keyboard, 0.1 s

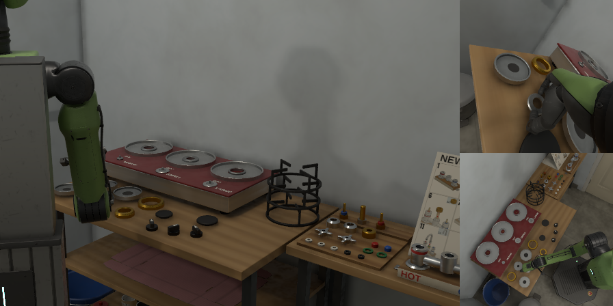R -444 757 1881, 0 100 0, -10 0 100, 26, tips 16 19 107, 17 74 108, 6 44 65, -10 41 58. Base. Camera 1559, 1 30 95, 100 -2 0

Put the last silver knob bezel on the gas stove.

> r10 w1 e1 x15
